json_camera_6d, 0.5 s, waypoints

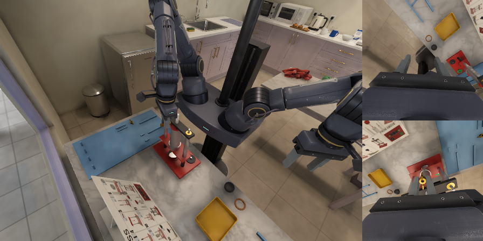R -64 12 655, -9 71 69, -39 -67 63, 17. L 353 132 483, -9 71 70, -99 -15 2, 63. Base. Camera 762, 9 -71 -70
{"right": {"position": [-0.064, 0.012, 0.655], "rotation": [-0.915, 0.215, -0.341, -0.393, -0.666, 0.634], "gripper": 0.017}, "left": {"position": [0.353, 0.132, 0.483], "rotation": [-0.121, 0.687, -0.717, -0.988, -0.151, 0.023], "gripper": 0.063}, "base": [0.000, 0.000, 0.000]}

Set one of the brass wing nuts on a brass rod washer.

{"right": {"position": [0.015, 0.010, 0.624], "rotation": [-0.764, 0.399, -0.507, -0.638, -0.581, 0.505], "gripper": 0.011}, "left": {"position": [0.353, 0.132, 0.484], "rotation": [-0.121, 0.686, -0.717, -0.988, -0.151, 0.023], "gripper": 0.063}, "base": [0.001, 0.000, -0.001]}
